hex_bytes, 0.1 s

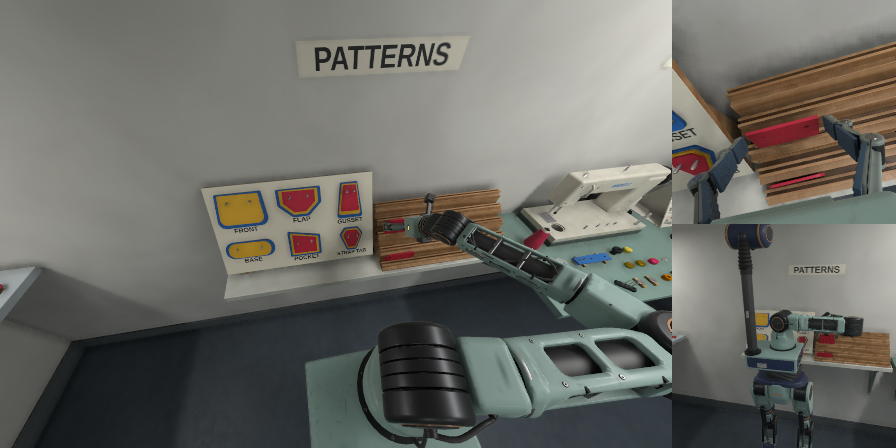R 246 613 554, -12 71 69, 99 0 17, 123. Base. Head -10 48. Camera 772, 0 74 67, 100 0 0

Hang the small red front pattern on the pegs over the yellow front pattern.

8008008008008008001B7800800800800800
